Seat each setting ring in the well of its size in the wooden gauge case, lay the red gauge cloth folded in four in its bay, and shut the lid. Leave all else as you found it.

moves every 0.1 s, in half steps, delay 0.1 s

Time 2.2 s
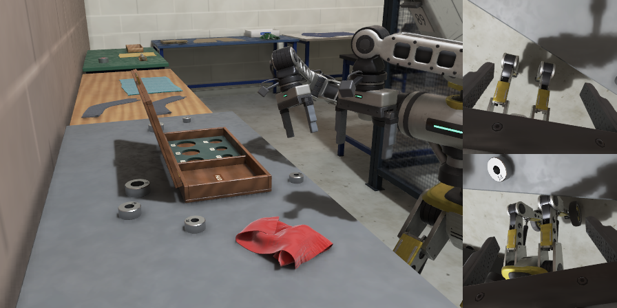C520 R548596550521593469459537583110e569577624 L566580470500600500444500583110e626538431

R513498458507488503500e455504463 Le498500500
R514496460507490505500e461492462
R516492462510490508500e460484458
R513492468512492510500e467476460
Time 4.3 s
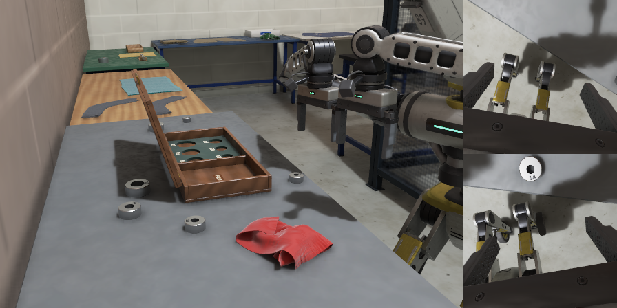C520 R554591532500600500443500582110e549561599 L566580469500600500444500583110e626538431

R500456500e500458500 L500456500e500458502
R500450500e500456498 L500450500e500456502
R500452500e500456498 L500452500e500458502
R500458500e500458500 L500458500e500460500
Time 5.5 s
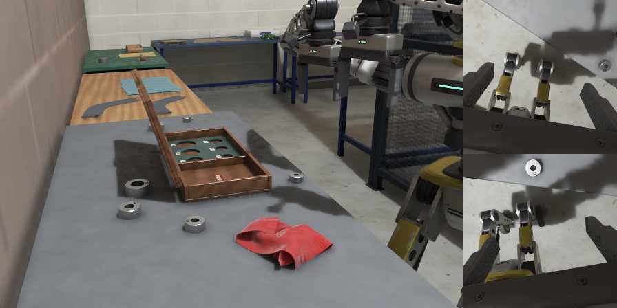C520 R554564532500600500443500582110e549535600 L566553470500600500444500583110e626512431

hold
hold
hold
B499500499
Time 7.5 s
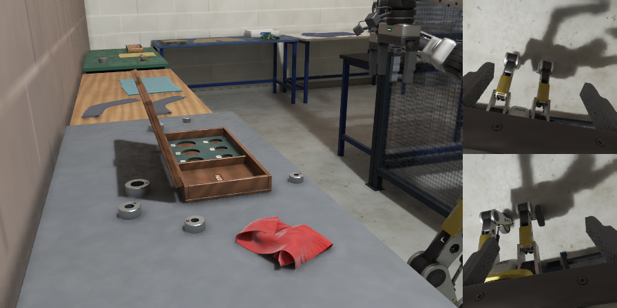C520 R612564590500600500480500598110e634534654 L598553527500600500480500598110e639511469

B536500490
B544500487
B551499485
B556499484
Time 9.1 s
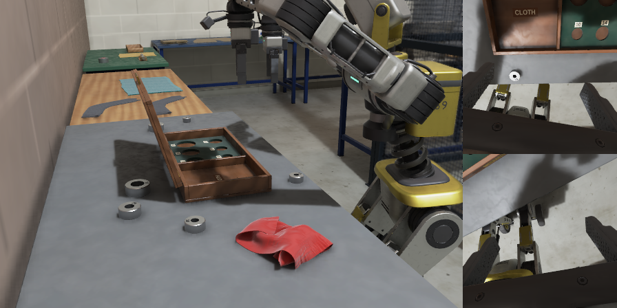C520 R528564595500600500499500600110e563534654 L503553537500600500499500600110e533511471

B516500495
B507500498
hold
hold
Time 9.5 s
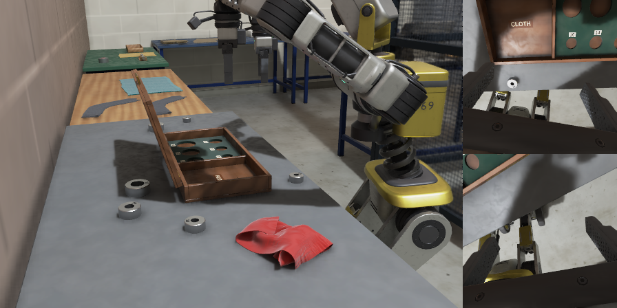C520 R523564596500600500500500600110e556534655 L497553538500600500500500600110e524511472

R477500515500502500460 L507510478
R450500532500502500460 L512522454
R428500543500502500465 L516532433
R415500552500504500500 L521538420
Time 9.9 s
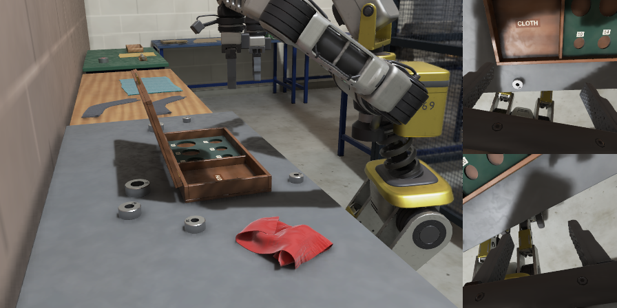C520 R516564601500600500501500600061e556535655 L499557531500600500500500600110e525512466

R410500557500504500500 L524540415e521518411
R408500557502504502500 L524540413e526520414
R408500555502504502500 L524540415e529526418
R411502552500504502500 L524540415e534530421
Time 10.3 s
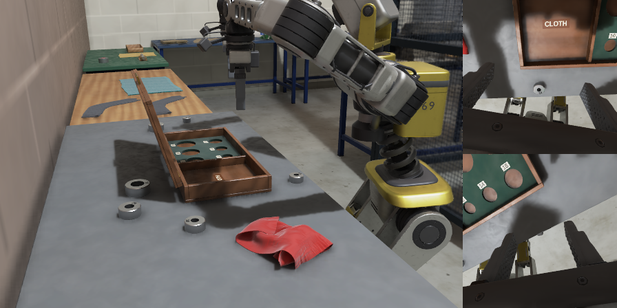C520 R496564613501600500505500600060e551536653 L504565512500600500500500600110e529516447

R425504541500504502500 L524540415e540532421
R440506526500504502500 L522538415
R458508505500504502500 L524540415
R477512489502504502500 L524540415
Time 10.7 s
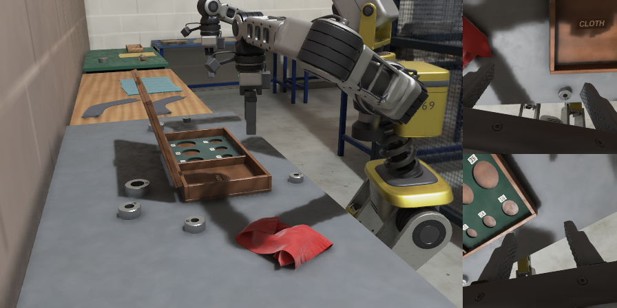C520 R481565621501600499508501600060e544535648 L509574493500600500500500600110e537524429

R499516469502504502500 L524540415
R518520451500504500500e500500500 L522540415
R536524433500506500500e505500503 L522540415
R550526419e505504505 L523538417
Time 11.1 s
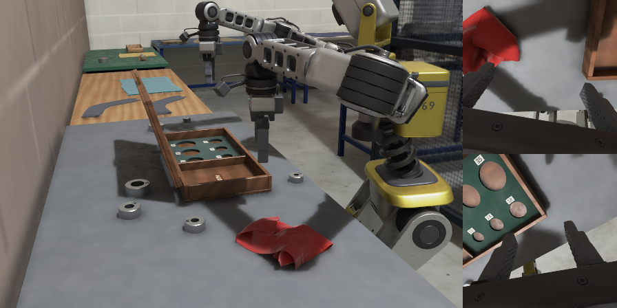C520 R482569613501600500511500599060e542535646 L514583474500600500500500600110e551535415

R555526414500504500500e500504502 L520530434
R557526414498504500500e495498495 L513520456
R557528414498504500500 L505510478
R557528414500504498500
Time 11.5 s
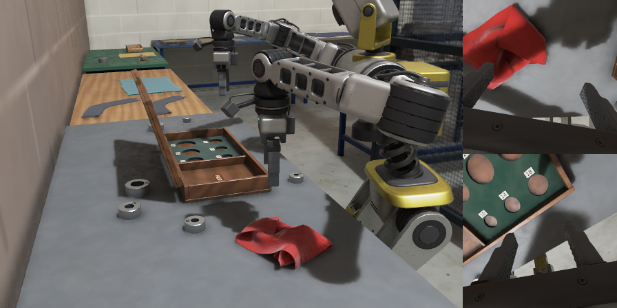C520 R494575594500600500514500599060e542535646 L518589461500600500500500600110e564544407

R559528413500504498500
R558528411498506500500
R557528414
R557528414500504498500e463480453
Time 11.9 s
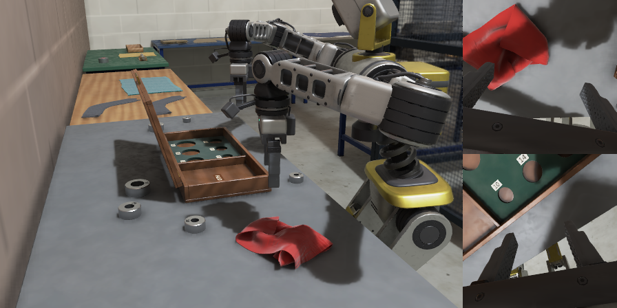C520 R507582574499600500518500598060e536534641 L518589461500600500500500600110e564544407

R556526412500504498500e458480442
R556526412500504500500e455488434
R555528414498504500500e457490428
R555528414498506500500e461484418
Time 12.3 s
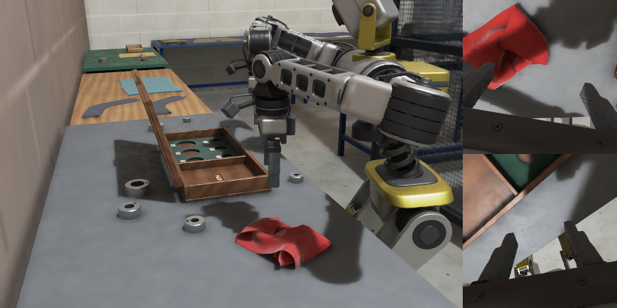C520 R519588555500600501520499598060e527531628 L518589461500600500500500600110e564544407

R557528414e463488408
R557528414500504500500
R556528412500504500500
R553526417498504498500
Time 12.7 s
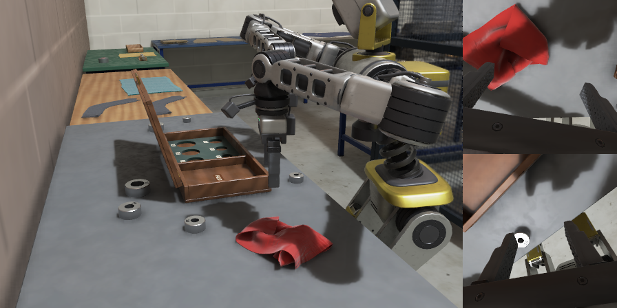C520 R531594535500600501524499597060e518528608 L518589461500600500500500600110e564544407

R543520433498504498500
R529514455
R514506479
hold
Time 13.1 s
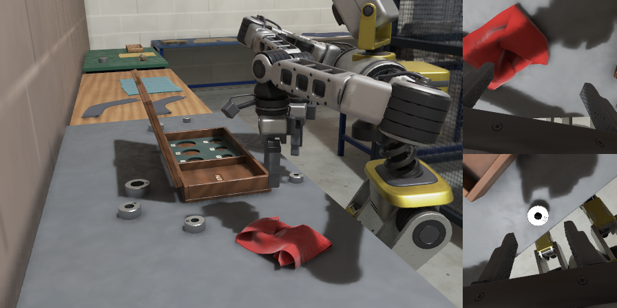C520 R540598522500600500526499597060e515529589 L518589461500600500500500600110e564544407

R500500500
hold
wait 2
R498500500 L498500500
hold
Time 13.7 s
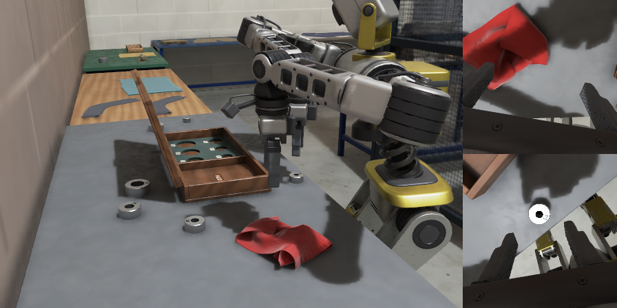C520 R540598522500600500526500597060e515529588 L518589461500600500500500600110e564544407

R498500500
hold
hold
R498522500
R498546500
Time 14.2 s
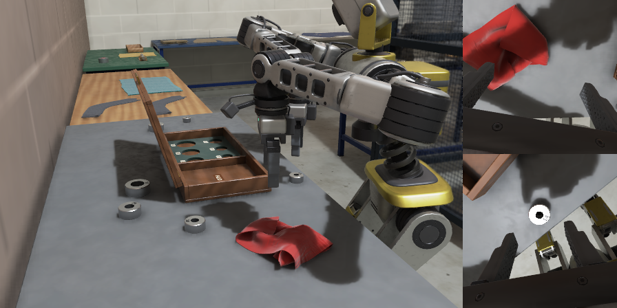C520 R540598522500600500526500597060e515529589 L517589461500600500500500600110e564544407

R498560500
R498564500
R498560500e495522487
R500550500e497516486
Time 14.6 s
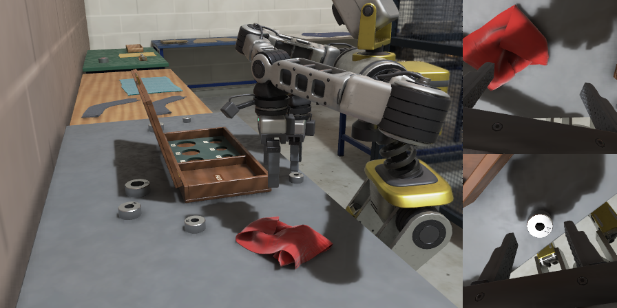C520 R539610522500600500526500597060e513535587 L517589461500600500500500600110e564544407

R500528500e498512492
Re500506498
hold
R500498500500502500469
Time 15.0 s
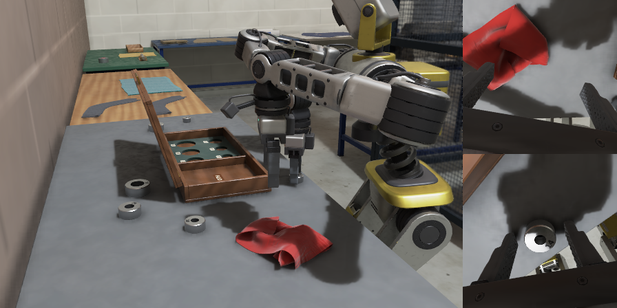C520 R539617522500600500526500597060e513538585 L517589461500600500500500600110e564544407

hold
hold
hold
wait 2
R500494500500500500490
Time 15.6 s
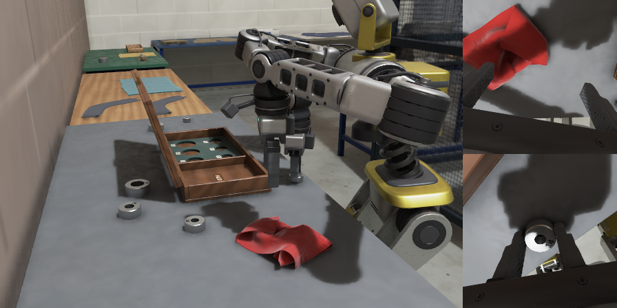C520 R539617522500600500527500596037e513538585 L517589461500600500500500600110e564544407

R500472500
R498446500
R492432508
R480430523
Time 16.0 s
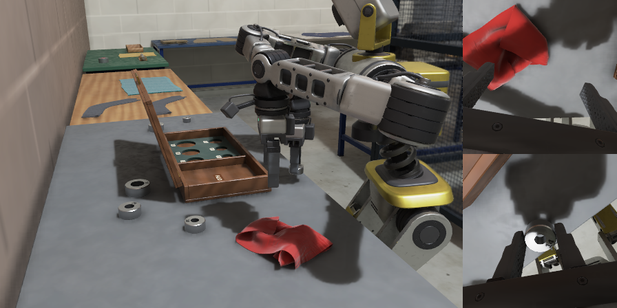C520 R539609522500600500527500596037e514535586 L517589461500600500500500600110e564544407

R459454546
R439484567
R431500577
R429500577
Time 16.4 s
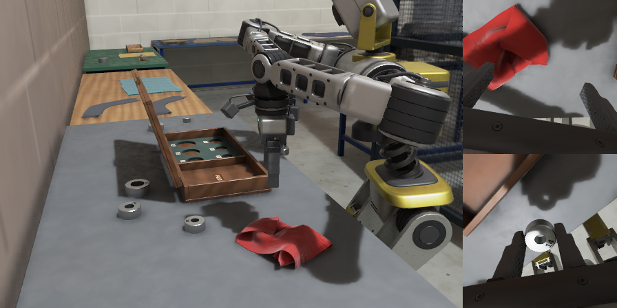C520 R528601534500600500527500596037e516531601 L517589461500600500500500600110e564544407

R429500577e524508583
R429500577e527508576
R429500577e530510569
R429500577
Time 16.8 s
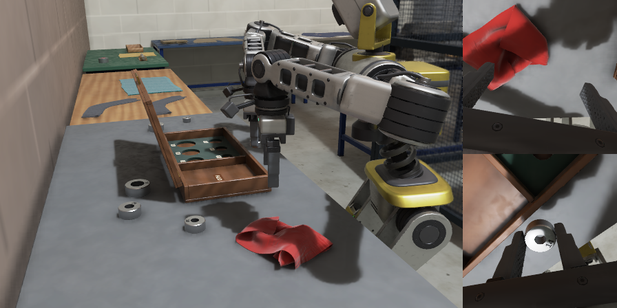C520 R513601551500600500527500596037e521534620 L517589461500600500500500600110e564544407

R429498577
R429498577
R429500577
R431500575
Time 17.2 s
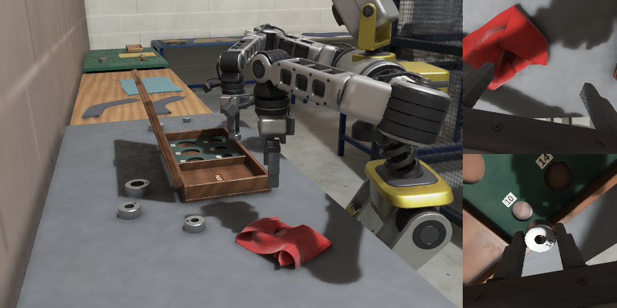C520 R497601569501600500527500596037e527538632 L517589461500600500500500600110e564544407

R446498559
R464498541
R482500518
hold
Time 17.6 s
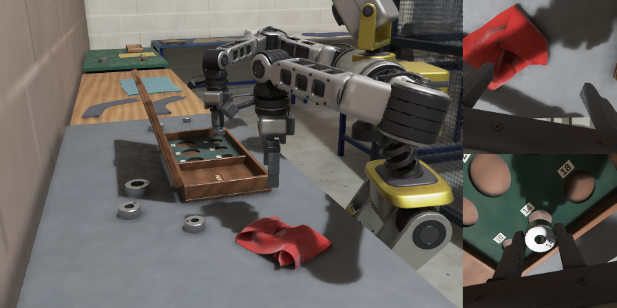C520 R486601581500600500527500596037e530540637 L517589461500600500500500600110e564544407

R500498500
hold
hold
hold
R503514495e500498500
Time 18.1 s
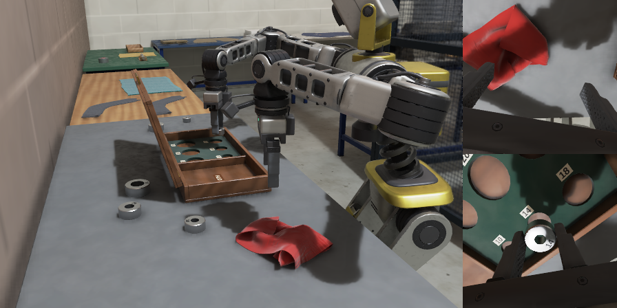C520 R486601581500600500527500596037e531540637 L517589461500600500500500600110e564544407

R507530494
R509538494
R507540496
R505534497
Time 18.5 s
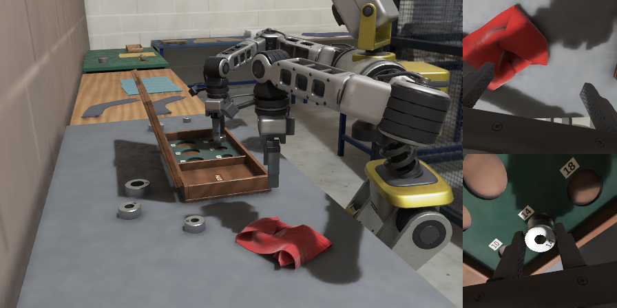C520 R488608580500600500527500596037e530542637 L517589461500600500500500600110e564544407

R502524500
R500520500
R500520500
R500512500
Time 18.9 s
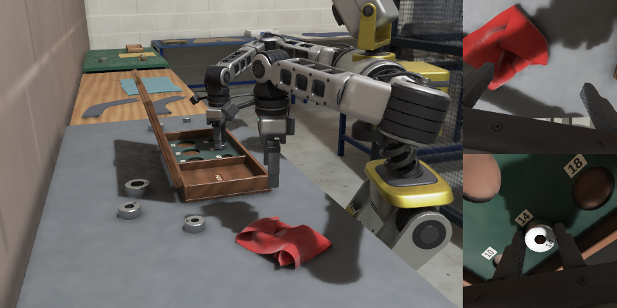C520 R488614580500600500527500596037e529545637 L517589461500600500500500600110e564544407

hold
hold
R500502500500500500510
R500502500500500500508
hold
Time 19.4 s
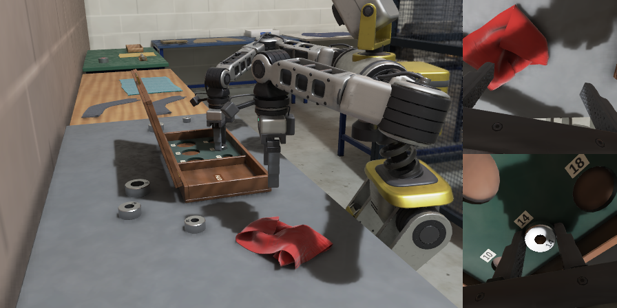C520 R488615580500600500527500596042e529545637 L517589461500600500500500600110e564544407

hold
R500498500
R500476500
R498450502500500500509
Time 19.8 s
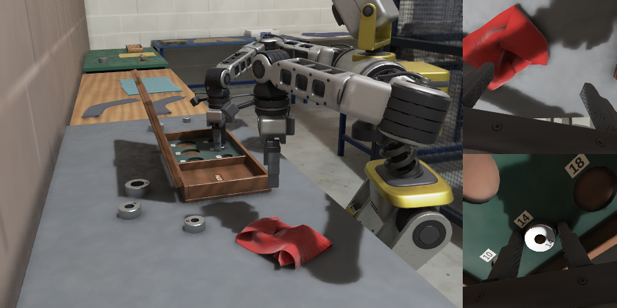C520 R488614580500600500527500596045e529545637 L517589461500600500500500600110e564544407

R497436513500500502500e514468509
R490438531501500504500
R480460560502498508500 L500500500
R473484584502500510500
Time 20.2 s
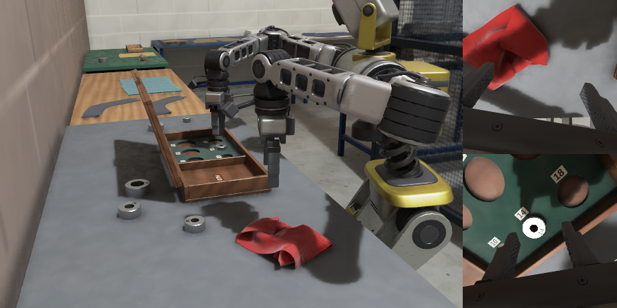C520 R486601585497600500526500596054e532540639 L517589461500600500500500600110e564544407

R470496595505500511500
R468498597505500513500
R468498597503500514500e542504532
R468498597503500512500
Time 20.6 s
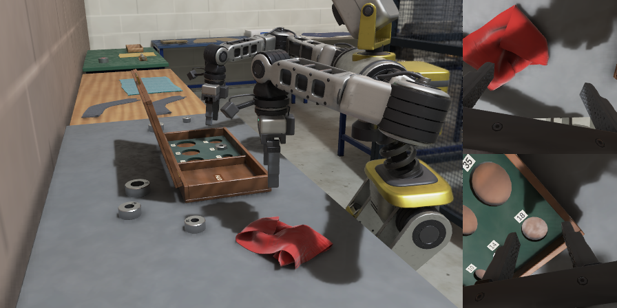C520 R480600606488599503526500597054e542542648 L517589461500600500500500600110e564544407

R468498597505500511500
R468500597505500513500
R468498595503500514500
R468498595503500514500
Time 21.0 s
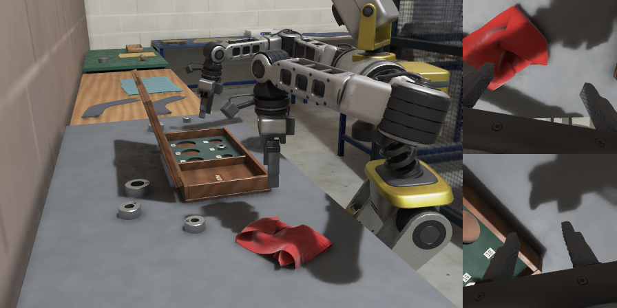C520 R473600627479598505526500597054e550544654 L517589461500600500500500600110e564544407

R468498597505500513500
R468498597505500513500e514502507
R468498597503500514500
R468496597503500514500
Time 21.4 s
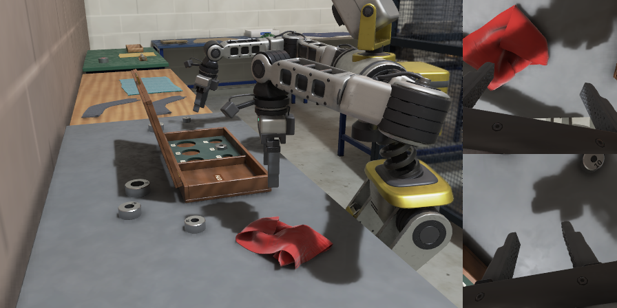C520 R466599649470595508526500597054e554546656 L517589461500600500500500600110e564544407

R470498597503500512500
R469498591505500511500
R475498571505500511500
R485498551504500507500
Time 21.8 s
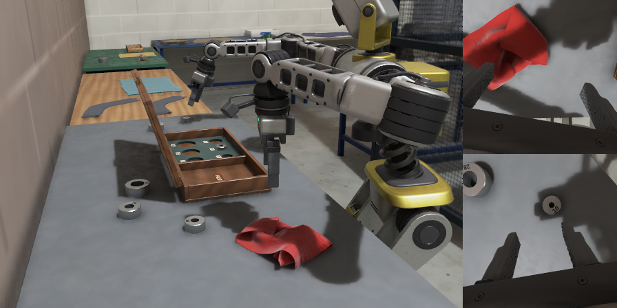C520 R460599670462592510526500597054e553548656 L517589461500600500500500600110e564544407

R491498525501502504500
hold
R498500500
hold
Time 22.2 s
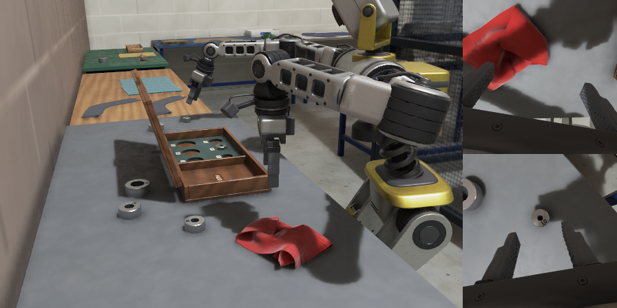C520 R458598675459591511526500596054e552549655 L517589461500600500500500600110e564544407

hold
R492520500
R482542502
R477556505
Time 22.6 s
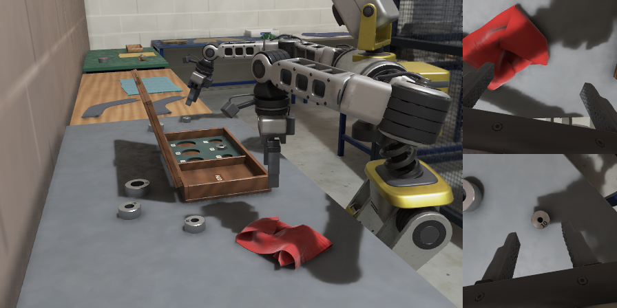C520 R457601675459591511526500596054e551549655 L517589461500600500500500600110e564544407

R475560506e469518480
R479554507e469516480
R483544506
R490526502
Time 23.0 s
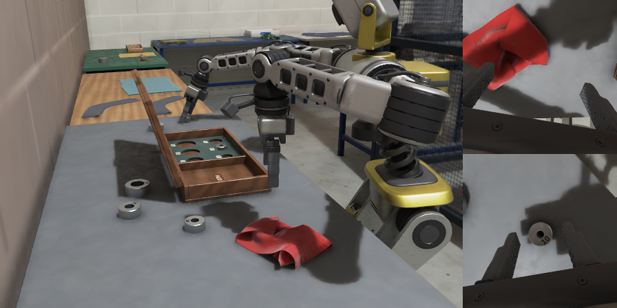C520 R452614676459591511526500596054e544553651 L517589461500600500500500600110e564544407

hold
hold
R500498500500498500469
hold
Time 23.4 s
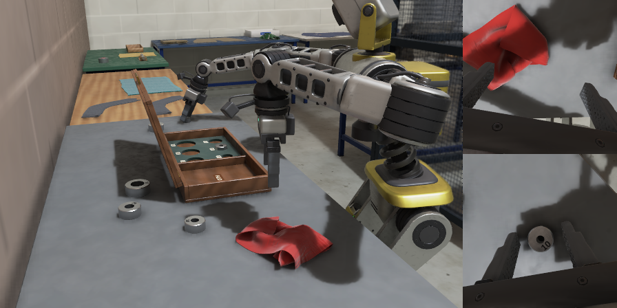C520 R451616676459591511526500596052e542555649 L517589461500600500500500600110e564544407

R500500500500500500500
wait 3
R500496500500500500490
R500474500
R502448498
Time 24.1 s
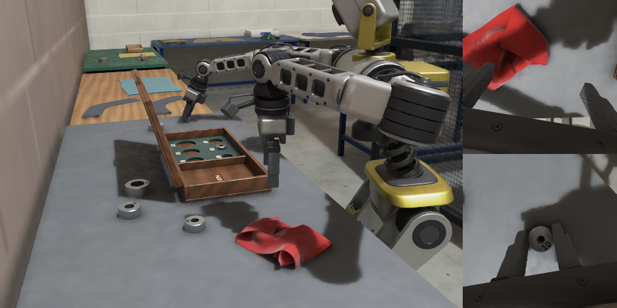C520 R451616676459591511526500597031e542555649 L517589461500600500500500600110e564544407

R506432489
R510432473
R520456444
R531484419e546484525
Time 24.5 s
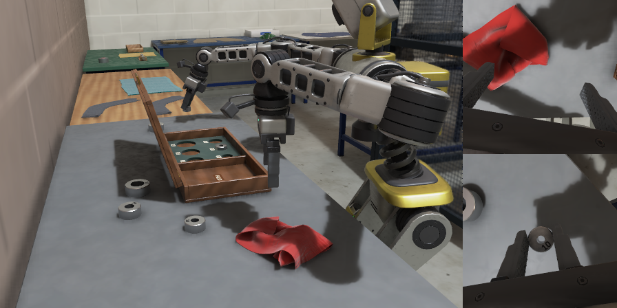C520 R452602673459591511526500597031e545550652 L517589461500600500500500600110e564544407

R537498408e542488522
R538500403e532494515
R538502402e521496510
R538502402
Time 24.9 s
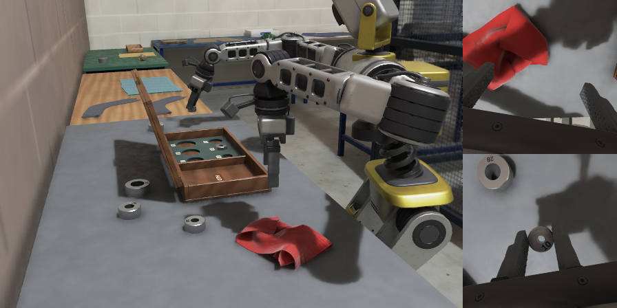C520 R460600654459590511526500597031e554547656 L517589461500600500500500600110e564544407

R538500403
R538500403
R536500404
R536500404
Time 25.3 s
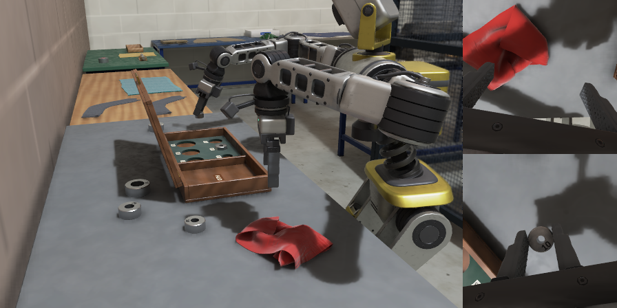C520 R468600632459590511526500597031e556547657 L517589461500600500500500600110e564544407

R536500404e474486485
R536500404e467480479
R538500403
R538502403
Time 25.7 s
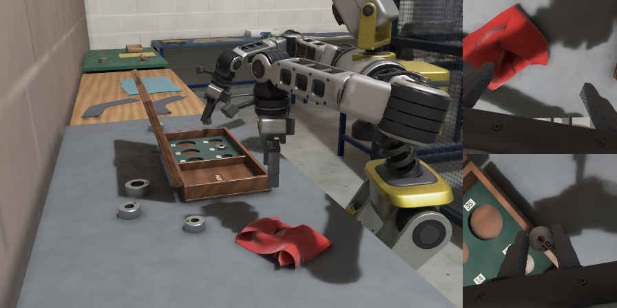C520 R476600611459590511526500597031e551544654 L517589461500600500500500600110e564544407

R536500404500500500500
R536500404
R536500404e444480451
R537500406e441478439
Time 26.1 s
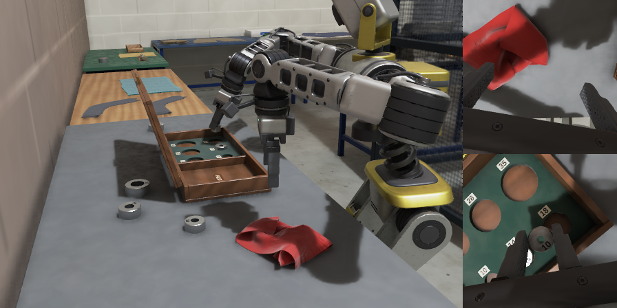C520 R484601589459590511526500597031e540542647 L517589461500600500500500600110e564544407

R537500406e442482431
R537500408e445486426
R529500426
R518500451
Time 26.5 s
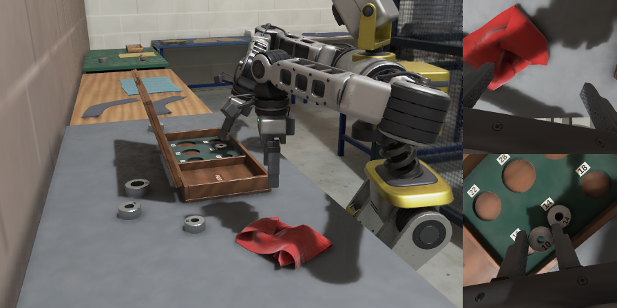C520 R492601568459590511526500597031e527537632 L517589461500600500500500600110e564544407

R509500475
hold
hold
hold
